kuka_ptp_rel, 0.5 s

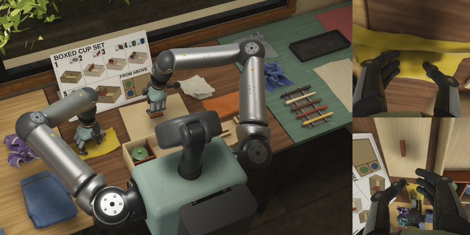R joints 120 28 -109 108 -71 14 -9, 538 -91 175, 18 9 -98, -98 1 -18, 20, tips 0 -20 145, 23 18 147, 0 18 147, -23 18 146. L joints 107 27 -122 96 -66 11 -107, 552 174 22, 0 2 -100, 11 -99 -2, 49, tips 0 34 145, 23 -33 146, 0 -33 147, -23 -33 147. Torso joints 613. Base. Camera -522 378 1554, 55 -30 -78, -42 -91 5

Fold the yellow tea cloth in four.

R: PTP_REL {A1 -0.05, A2 -0.06, A3 -0.04, A4 -0.16, A5 0.02, A6 0.03, A7 -0.10}
L: PTP_REL {A1 -0.72, A2 -0.23, A3 -0.19, A4 -0.52, A5 0.43, A6 -0.39, A7 -0.20}
L: GRIP(45.9)
L: SET_thumb({thumb_x 0.0, thumb_y -3.8, thumb_z -0.3})
L: SET_index({index_x 0.0, index_y 3.1, index_z 0.1})
L: SET_middle({middle_x 0.0, middle_y 3.1, middle_z 0.1})
L: SET_ring({ring_x 0.0, ring_y 3.8, ring_z -0.1})
